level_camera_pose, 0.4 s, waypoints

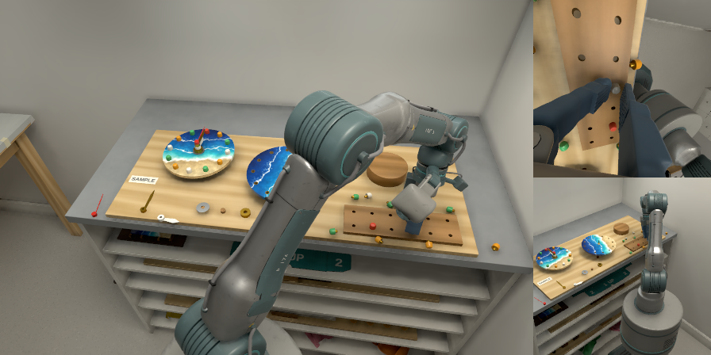R 314 740 553, -11 95 -27, -36 -30 -89, 19. Base. Camera 789, -4 71 71, 100 5 0
R579685388489595473464470411019 B500500500

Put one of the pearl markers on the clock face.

R578688388
